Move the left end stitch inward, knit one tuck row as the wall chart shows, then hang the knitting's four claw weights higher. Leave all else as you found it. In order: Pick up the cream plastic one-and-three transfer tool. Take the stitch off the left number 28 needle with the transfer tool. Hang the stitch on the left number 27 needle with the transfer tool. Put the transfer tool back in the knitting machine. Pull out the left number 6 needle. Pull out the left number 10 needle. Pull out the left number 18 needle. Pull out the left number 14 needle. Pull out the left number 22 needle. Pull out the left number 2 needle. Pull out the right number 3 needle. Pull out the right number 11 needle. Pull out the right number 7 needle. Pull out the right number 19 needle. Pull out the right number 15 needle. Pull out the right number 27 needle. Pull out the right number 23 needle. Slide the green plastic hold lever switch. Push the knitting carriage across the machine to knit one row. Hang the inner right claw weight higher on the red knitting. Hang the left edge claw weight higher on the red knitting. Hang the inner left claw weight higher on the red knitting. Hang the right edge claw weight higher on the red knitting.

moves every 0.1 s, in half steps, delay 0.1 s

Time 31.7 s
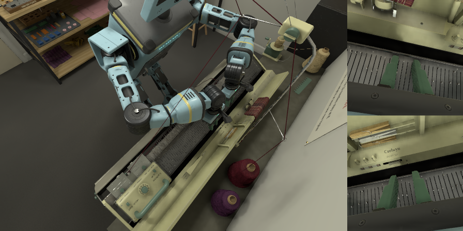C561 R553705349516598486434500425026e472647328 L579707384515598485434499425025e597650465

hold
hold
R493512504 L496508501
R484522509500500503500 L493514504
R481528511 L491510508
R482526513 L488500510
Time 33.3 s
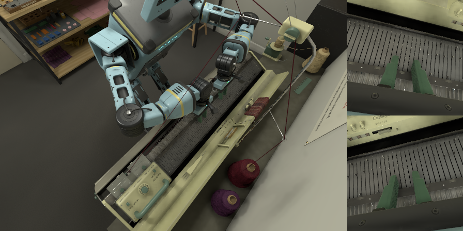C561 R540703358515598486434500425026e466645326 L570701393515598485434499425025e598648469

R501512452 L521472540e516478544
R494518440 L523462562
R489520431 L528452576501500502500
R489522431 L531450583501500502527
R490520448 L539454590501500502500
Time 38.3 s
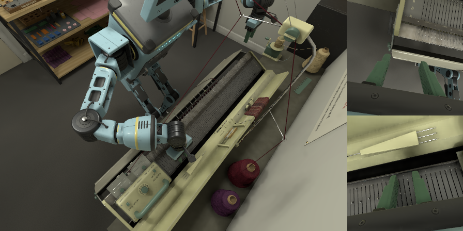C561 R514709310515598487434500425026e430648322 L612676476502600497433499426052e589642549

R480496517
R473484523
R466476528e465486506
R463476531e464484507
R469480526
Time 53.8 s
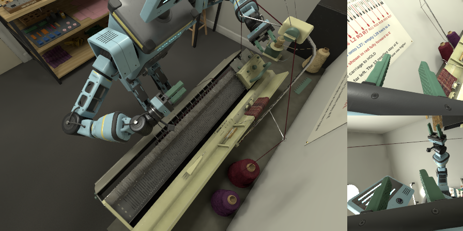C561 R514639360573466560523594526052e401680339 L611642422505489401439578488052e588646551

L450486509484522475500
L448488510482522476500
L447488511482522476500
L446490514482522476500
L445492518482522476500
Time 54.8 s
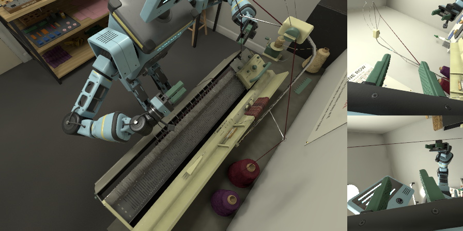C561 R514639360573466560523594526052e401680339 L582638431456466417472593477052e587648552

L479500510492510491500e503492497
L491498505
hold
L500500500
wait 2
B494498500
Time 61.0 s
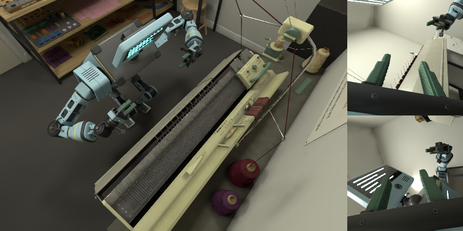C561 R451708385573466559522594526052e338748365 L516706459449465421475593475052e529712577

R498536501499500498500e502544499 L500538500e502528499
R498540501e501546502 L500540500e503528497
R498540501e501544502 L498538501e502526499
R498538501e501544502 L498536501e502524499
R498532501e503540500 L498532501e502522499
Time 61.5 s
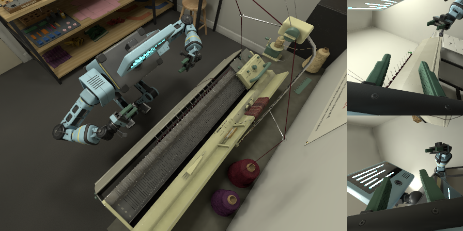C561 R451718386573466559523594526052e338760365 L516717459449465422475593474052e529719576

R498526501e503532500 L498526501e502518499
R500520500e501522502 L498520501
R500512500e500514503 L498514501
R498506501
hold
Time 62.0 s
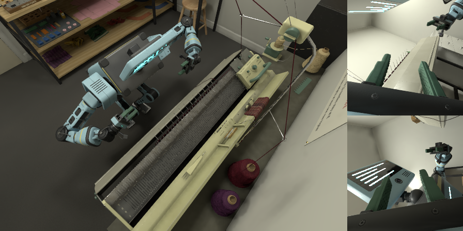C561 R451724386573466559523594526052e339768366 L515722459449465422475593474052e529723576

R500502500
hold
hold
R508512501502500499500 L500512494497500500500
R517526501505500496500 L504526489494500502500
R528548502508500493500 L507550481492500507500
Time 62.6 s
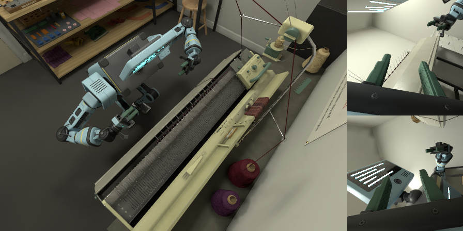C561 R452726386573465559524593527052e339769366 L515724459449463422475593473052e530725576

R539568503511500491500 L508570472489500509500
R546582505514500488500 L510582465488500510500
R552590505515500487500 L511590464486500512500
R552590505514498488500 L511590464485500513500
R554584504512498487500 L513584463485500513500
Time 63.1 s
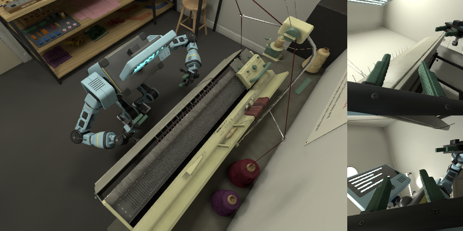C561 R463746388568450554533586538052e351787372 L518744450453450427466586462052e537748566

R562574502517500486500 L519574455483500514500
R574560500518500484500 L527560445482500516500
R583536495520500483500 L536536438480500520500
R590512491521500482500 L542512432479500521500
R596492489523500480500 L549492429477500522500
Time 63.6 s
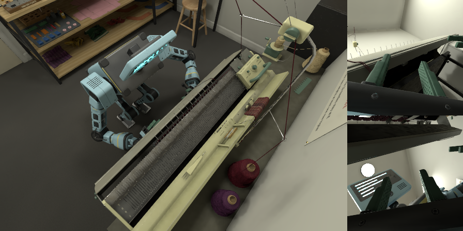C561 R483761388558432544546572552052e374805384 L526759436463431438453571448052e537776547

R599480486524500479500 L555480426476500521500
R602474484524500479500 L557472422476500521500
R601472482526500481500 L557468422475498524500e493524385
R591470483524502482500 L553468436477498522500
R581470483523502483500 L549468450479500521500
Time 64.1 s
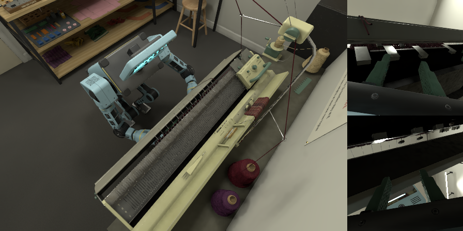C561 R510755384542413527558548566052e411808393 L541753416479412457441546434052e534789516

R561468479521500482500 L547466465479500521500
R542464475523500480500 L544462481479498521500
R525456471524500479500 L543454495479498521500
R513450466526500481500 L544450505477500522500
R507450465526500481500 L542450509477500522500
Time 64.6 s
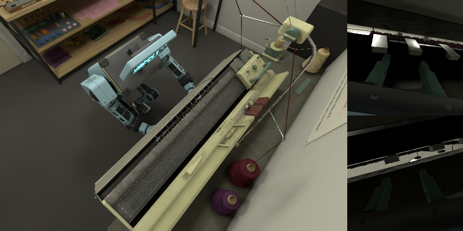C561 R523745377524403507565522573052e436799399 L553743410497403477435519427052e531789497

R505454469524500479500 L538456507479500521500
R503466476518502484500 L529468506485500516500
R503480485511502491500 L517480504491500508500
R502492493505500496500 L507492502495500504500
R500496497
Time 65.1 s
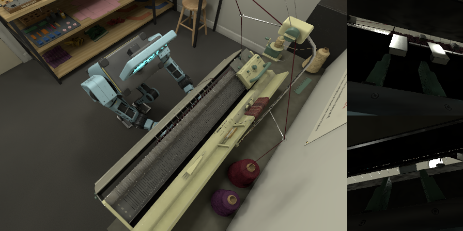C561 R524736370511401491567500575052e446793402 L561734411510401492433499426052e529789489

Re498502494 L500500500
R500500500 Le507496502
hold
hold
hold
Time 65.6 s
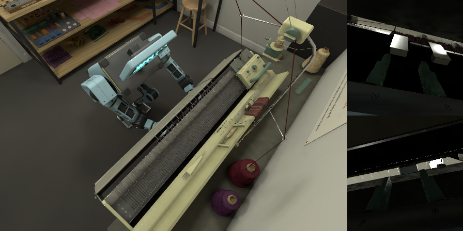C561 R524735370511401491566500575052e446792402 L561734411511401492433499426052e530788489

L500500500
hold
hold
hold
R507490499503500500500e502494490 L504494502
R514476501e507488484 L510486505
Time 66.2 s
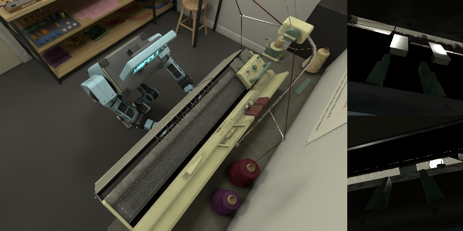C561 R524735370511401491566500575052e446792402 L561734411511401492433499426052e530788489

R511462501 L515474508
R508454501 L516466507
R506456500 L511460504
R500466500 L505460503
R499482498 L501468502
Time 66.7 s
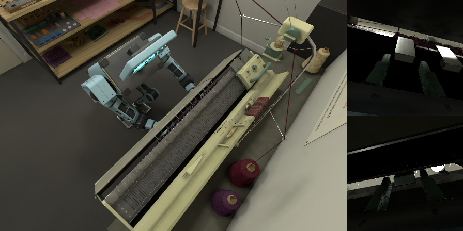C561 R527726370511401490566499575052e448789400 L564726413511401492433499426052e532786490

L500478500
R500500500
L500498500
hold
R500500500500500500479 L500500500500498500479
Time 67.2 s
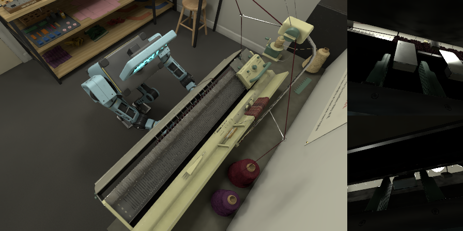C561 R527723370511401490567499575052e449789399 L564721413511401492433499426052e533785490

hold
hold
hold
hold
R500500500500500500492
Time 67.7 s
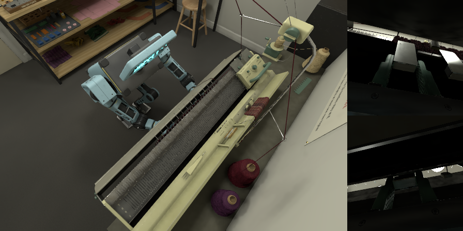C561 R527723370511401490567499575038e448789399 L564721413511401492434499425038e533785490

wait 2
R498494501 L498492501500500500492
R495486504 L495486504
R491482508 L491482508
R488482510 L489484509
R495486504 L497486503
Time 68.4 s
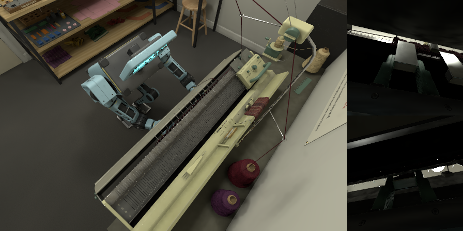C561 R526721371511401490567499575038e448790400 L563719414511401492434499425037e534785491

R506488495 L506488495
R512492490 L511492491
R512496490 L511496491
R508502493 L506502492
R502504499 L502504496
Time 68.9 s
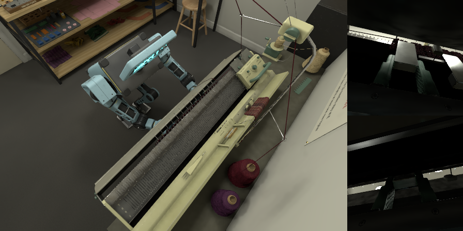C561 R527719370511401490567499575038e449788399 L564716413511401492434499425037e534784490

R500506500 L502506499501500502500
R502508499 L502506499
L502506499
L502506499
hold
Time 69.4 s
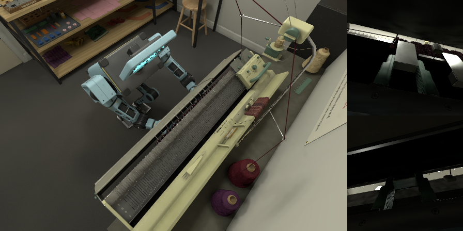C561 R527719370510401490566499575038e450788399 L565717413511401492434498425037e534784489

hold
hold
hold
hold
hold
